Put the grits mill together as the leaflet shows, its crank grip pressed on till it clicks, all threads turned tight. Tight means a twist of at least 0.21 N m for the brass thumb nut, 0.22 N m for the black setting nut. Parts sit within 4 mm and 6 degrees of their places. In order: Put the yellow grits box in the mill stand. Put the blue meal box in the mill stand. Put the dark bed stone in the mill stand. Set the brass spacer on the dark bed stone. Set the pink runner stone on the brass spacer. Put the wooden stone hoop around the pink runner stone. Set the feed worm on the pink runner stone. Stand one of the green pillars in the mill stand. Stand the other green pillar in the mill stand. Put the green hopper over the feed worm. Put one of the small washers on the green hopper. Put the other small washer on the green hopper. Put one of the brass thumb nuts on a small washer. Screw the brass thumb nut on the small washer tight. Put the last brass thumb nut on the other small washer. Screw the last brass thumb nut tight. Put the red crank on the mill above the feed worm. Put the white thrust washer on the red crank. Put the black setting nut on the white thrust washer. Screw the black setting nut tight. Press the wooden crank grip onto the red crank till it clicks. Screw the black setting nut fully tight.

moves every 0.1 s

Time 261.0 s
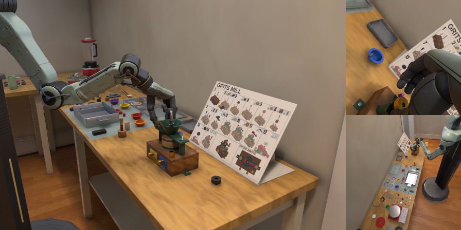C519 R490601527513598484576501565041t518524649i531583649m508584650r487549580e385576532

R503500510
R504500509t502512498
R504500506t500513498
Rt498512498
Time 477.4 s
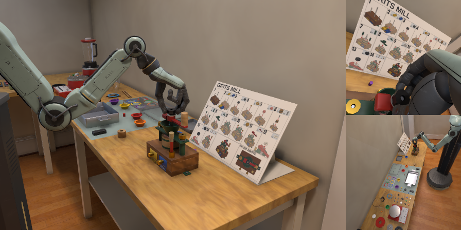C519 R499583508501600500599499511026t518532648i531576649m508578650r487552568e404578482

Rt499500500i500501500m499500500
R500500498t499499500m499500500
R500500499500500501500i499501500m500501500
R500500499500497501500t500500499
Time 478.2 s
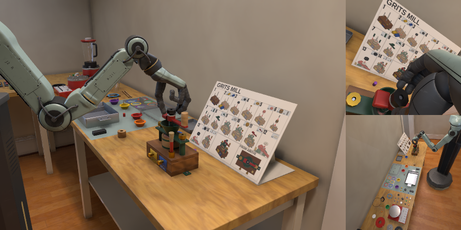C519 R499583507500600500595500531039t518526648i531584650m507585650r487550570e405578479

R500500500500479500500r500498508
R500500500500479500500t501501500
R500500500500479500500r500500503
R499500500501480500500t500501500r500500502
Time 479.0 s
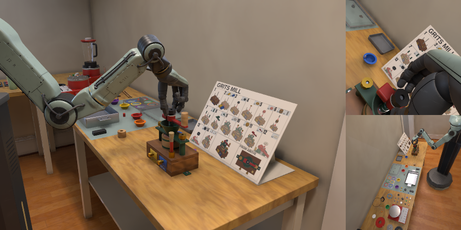C519 R499583507500600500558500581040t519527648i531586650m508586650r487548580e414573474

R500500499500488501500t500504500i500496500m500494499
Rm500495500
Rt500504500i500496500m500496500
R499500501500501500500t500503500i500496500m500496500
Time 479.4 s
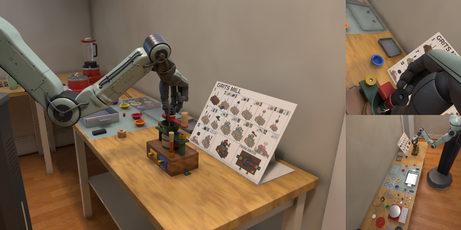C519 R499583507500600500549500587032t519530648i531582650m508581650r487548580e417571473

Rt500503500i500496500m500495500
R500500500500501500500t500498500i500496500m500501500
Rt501504499i500499499m500498499
Rt501514497i499495499m500494498r500501497
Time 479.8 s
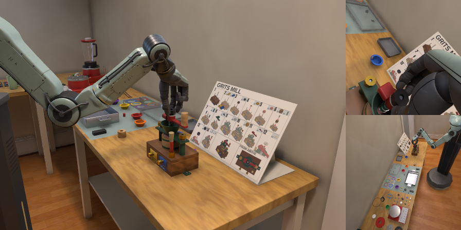C519 R499583507500600500550500586030t519530648i531579650m508579650r487548580e416572473

Rt502519496i499493498m499491497r500500496
R500500500500502500500t502517496
R500500500500507500500t501517496i499492498m499491497r500500497
R500500500500511500500t502518496i498491498m500490497r500500497
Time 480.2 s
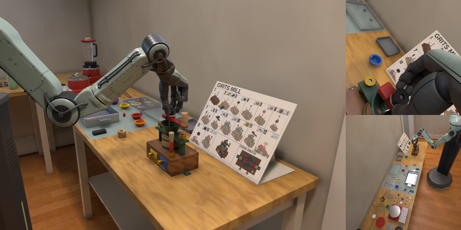C519 R499583507500600500554500584027t519533648i531578650m508579650r487548575e415572473

R500500500500513500500t503520494i498490497m500489496r500500497
R500500500500514499500t504523493i498490497m500487495r500501497
R501500499500514499500t506524493i498490497r500501497
R501500499500514500500m499486495r500501497
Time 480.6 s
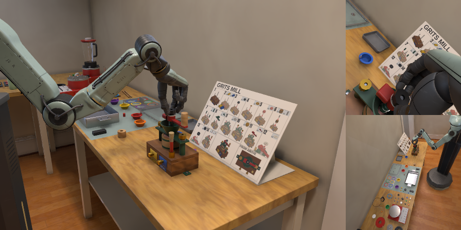C519 R499583508500600500569500572026t515533648i531577649m509579650r487549571e411575474

R501500499500515500500t508524493r500501497
R501500499500515500500
R501500499500515500500t512524493r500501498
R501500499500515500500
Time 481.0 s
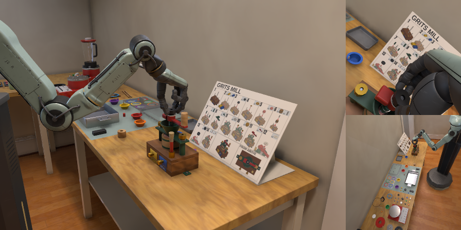C519 R499583508500600501583500556025t513534648i531576649m508579650r487551568e408577476

R501500499499515500500
R501500498499515500500t514524493m499486494r500501500
R502500498500515500500
R502499498500515500500
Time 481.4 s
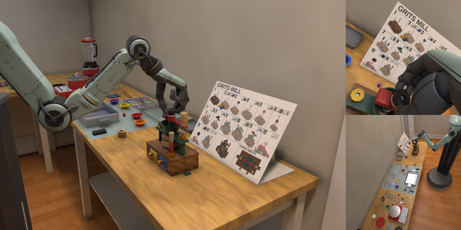C519 R499583508500600501593500538024t514534648i532576649m507578650r487552567e406578478

R501499498499515500500
R501500498499515500500t514524493i497491497
R502500497500516500500
R501499497500515500500
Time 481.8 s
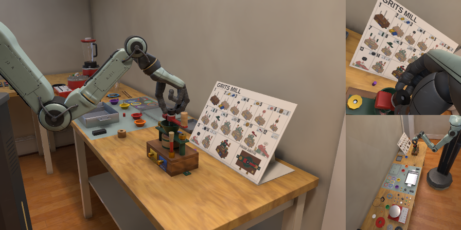C519 R499583508500600501598500518024t514534648i532575649m507579650r487552567e404578481

R501499497499511500500t516524493
hold
hold
R500500499500500500500
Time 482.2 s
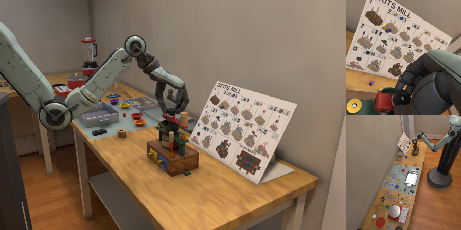C519 R499583508500600500599500511025t514534648i532576649m507579650r487552567e404578482

Rt517525492i497491497
hold
hold
R500500500500500500500
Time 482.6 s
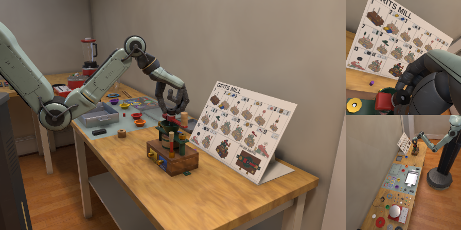C519 R499583508500600500599500512025t515534648i532576649m507579650r487552567e404578482

hold
hold
hold
Rt515523493i497490497
Rt508511498i498495499m500493498
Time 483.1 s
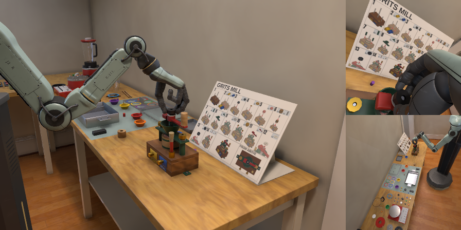C519 R499583508500600500599500514025t516534648i532576649m507579650r487552567e404578481

Rt499500500i500501500m500499500
Rt500499500m500501500
Ri500501500
Rt501500500i500501500m500501500
Rt501499500i500501500m500501500
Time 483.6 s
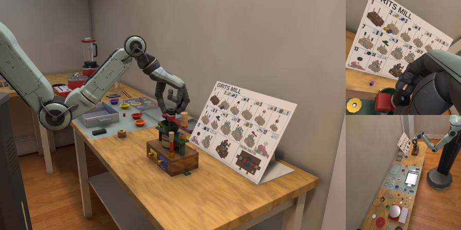C519 R499583508500600500599500513030t515531648i532579649m507581650r487552567e404578482

Rt502495500i500505500m500505500r500499501
Rt504492500i499510500m500508500r500498506
Rt503494500i499508500m501506500
Rm501502500r500499507
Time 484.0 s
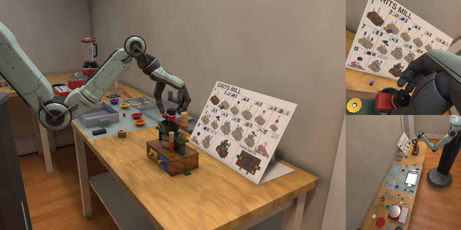C519 R499583508500600500599500512045t518524648i531588649m508588650r487550573e404578482

Rt501500501r500499506
Rr500499505
Rr500499503
hold
Rr500500501
hold
Rt500501500i500501501m500499500
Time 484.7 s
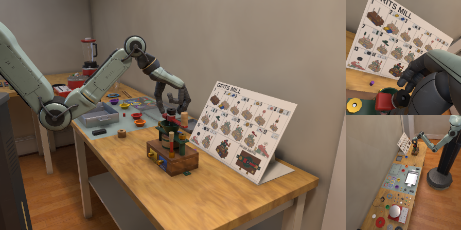C519 R499583508500600500599500512044t519524649i531588649m508588650r487548580e404578482

R500500499t501502500
R502499496500497500500t500501500i500498501
R502499495500493499500i500498500
R502499497500490499500
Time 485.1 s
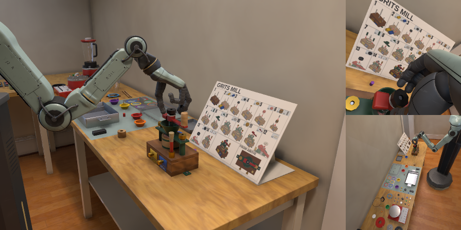C519 R499583507501600500598499519042t519526649i531587650m508587650r487548580e404578481

R501500498500487500500
R500500499500483500500
R500500499500480500500
R500499500500480500500
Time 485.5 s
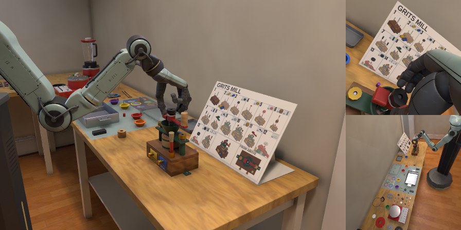C519 R500583507501600500589500545042t519526649i531587650m508587650r487548580e406578478

R500499500500480500500
R500500500500480500500
R500500500500480500500
R500500500500480501500
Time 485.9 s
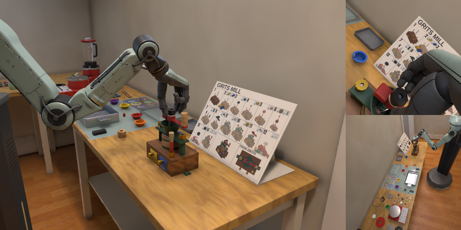C519 R500583507501600499572500570042t519526649i531587650m508587650r487548580e411575475

R500499499501480501500
R500500500501481500500t500502500i500498500m500499500
R500500500500486500500t500505500i500495500m500496500
Rt500506500i500494500m500495500
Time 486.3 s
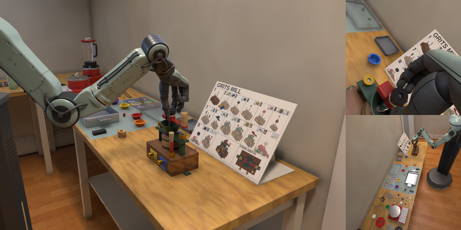C519 R500583507500600500552500585036t519529649i531583650m508584650r487548580e416572473

Rt500506500i500494500m500495500
Rt500506500i500497500m500495500
Rt500506500i500499500m500495500
Rt500501499m500495500
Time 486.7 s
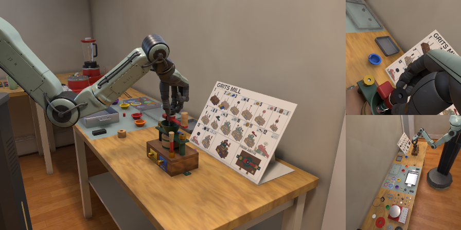C519 R500583507500600500553500585027t519534650i531582651m508578650r487548580e416572473

R499500500500501500500t500500499m500495500
Rt501508498i499494499m500497499
Rt502519496i498489498m500494497r500500497
Rt503527492i498486496m499490495r500500496
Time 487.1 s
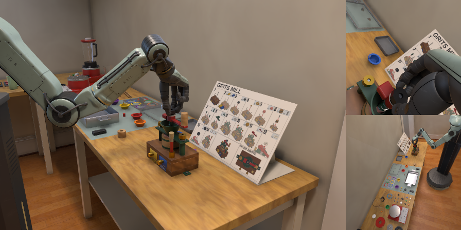C519 R500583507500600500554500584025t519535649i531581651m508577650r487549578e416572473

R500500499500504500500t502524493
R500500500500510500500r500500497
R500499500500513500500t503523493r500500497
R500499500500514500500t505525492i498486496m500490496r500500497
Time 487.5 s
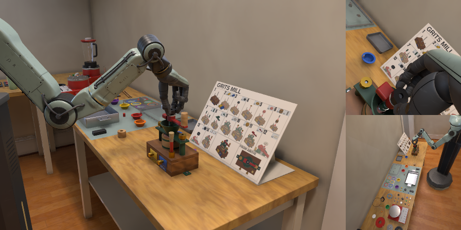C519 R499583507500600500565500576024t516536649i531580650m508577650r487549574e413574474

R501499500500514499500t506526491m500489495r500501497
R501499499500514499500t508526491m500488495r500501497
R501499499500514500500r500501497
R501499500500514500500
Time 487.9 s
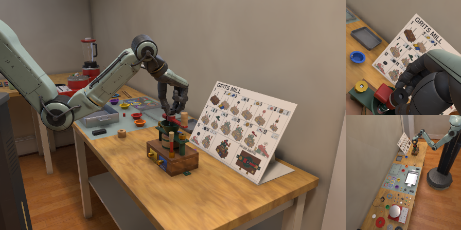C519 R499583507500600500579500561023t513536648i532578650m509578650r487550570e410576475

R501499499500515500500t512526492m499487495r500501498
R501499499500515499500
R501499500499515499500t515526492r500501498
R500499500499515500500
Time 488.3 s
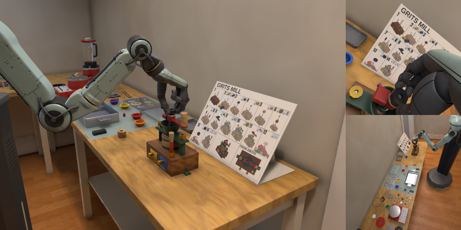C519 R499583507500600500590500543021t511537648i533578650m508575649r487551568e407577477

R501499500500515500500t517526492i496487496r500501499
R501499500500515500500
R500499501500515500500t519527491i496485495m499494497
R499499504500514500500t516526491m500498499
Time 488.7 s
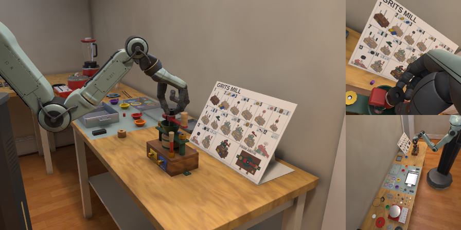C519 R500583505500600500597500523016t514538648i531579650m507568646r487552567e405578479

R499499506500514500500m500500501
R500499506500514500500
R500499505500511500500t519525491
Rt510525492i498486496m500495498
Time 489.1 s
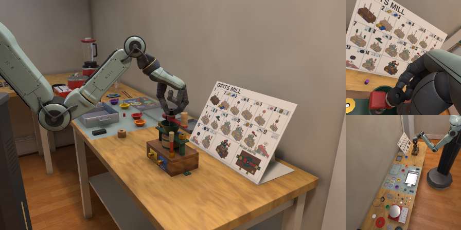C519 R499583505500600500600500506015t512539647i532578650m508568647r487552567e404578481

R500499506
R500499506500501500500
hold
hold
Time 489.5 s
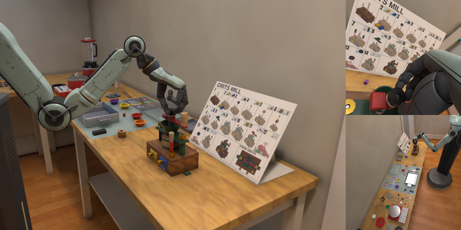C519 R499583505501600500600499504012t509541647i532578650m508567647r487552567e404578482

R500500501500500500500
hold
hold
hold
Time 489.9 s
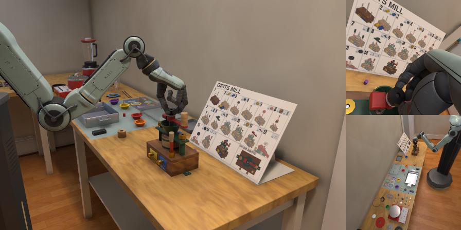C519 R499583505501600500600499504012t510542647i533578650m508566646r487552567e403579481

R500500500500500500500
hold
Rt511523493i496485496m500497499
hold
R500500500500500500500
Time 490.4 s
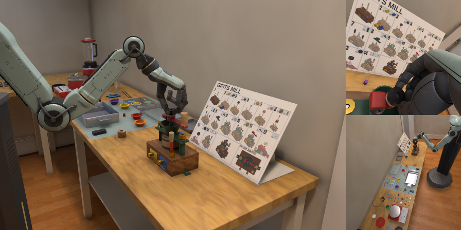C519 R499583505501600500600499504011t510542647i532579650m508565646r487552567e403579481

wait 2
Rt511523493i497483496m500497499
hold
Rt511520494i497485496m500499500r500500501
Rt510504499i498495498m500509502r500498505
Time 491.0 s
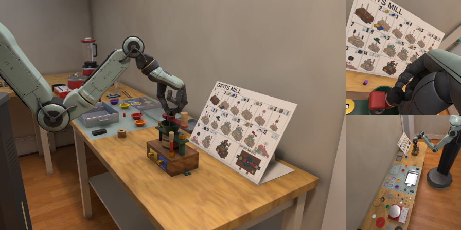C519 R499583505502600501600498504010t510543647i533579651m508565646r487552567e403579481

Rt509487501i498506499m500519503r500497508
Rt509481501i498509499m500522503r500499506
Rt509481501i499510499r500499507
Rt505488501i499506500r500499506
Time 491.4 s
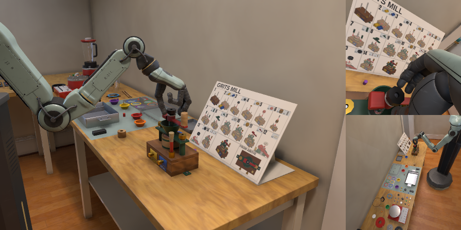C519 R500583505501600501600499504043t519525648i531587650m508587650r487549576e403579481

Rt501497500i500502500r500499504
Rt499501500i500499500
Ri500499500
hold
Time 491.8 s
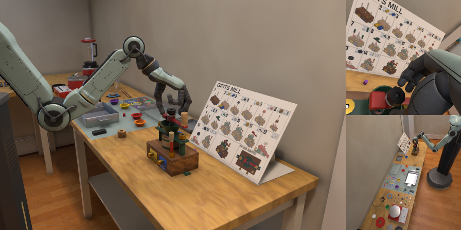C519 R499583505501600500600499504047t520523648i531589650m508589650r487548580e403579481

hold
R500499506499491502500
R500498511499483503500
R501499510499481501500
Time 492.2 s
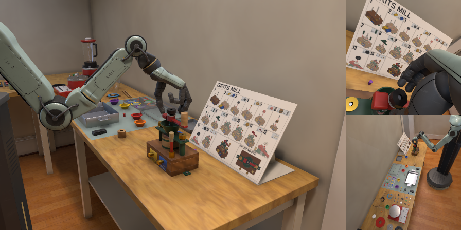C519 R499583507499600499599501517047t520523648i531589650m508589650r487548580e405578481

R500500507500481500500
R499499503501481500500
R499499501501481500500t500501500i500499500m500499500
R500500499500481500500t500503500m500498500
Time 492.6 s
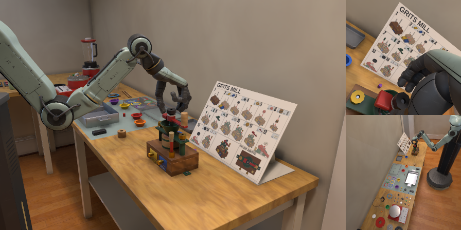C519 R499583509500600499590501544046t520523648i531588650m508588650r487548580e408577479

R500501499500481500500t500511499i499495500m500495499r500501498
R500500500500481501500t499500500i500501500m500499500r500501500
R500500500500481501500t499498500i500501500m500501500r500500501
R501499500501482500500i500501500
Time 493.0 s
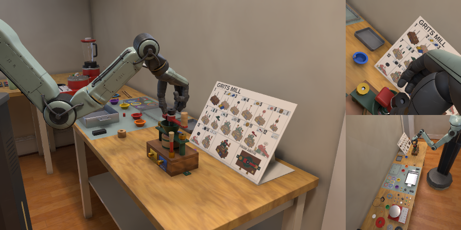C519 R499583509499600498573502569043t520525648i530588650m508586650r487549579e412574476

R500500500501482500500t499499500
R500500500500481500500
R500500500500482500500
R500499500500489500500
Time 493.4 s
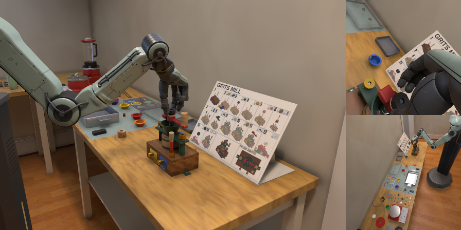C519 R499583509500600498551501586044t519524649i530587650m508587650r487548580e416571474

Rt500501500
hold
hold
R500501497501502500500t500503500i500497500m500497500
R499502494502502500500t500505500i500496500m500495500
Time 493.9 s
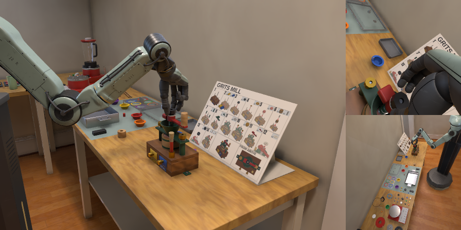C519 R499583509500600499549501587042t519525649i530586650m508586650r487548580e417571474

R499501495502502501500t500505500i500496500
Rt500504500i500496500m500495500
Rt500504500i500496500m500495500
Rt500504500i500496500m500495500
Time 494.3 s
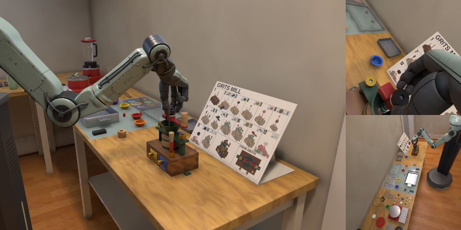C519 R499583507499600501550500586031t519531649i530581650m508580650r487548580e416572473

Rt500501500i500496500m500495500
Rt500504499i500499499m500499499r500500499
R500500500500501500500t501514497i500495499m500495498r500500497
R500500500500502500500t502523493i499490497m500491496r500500496
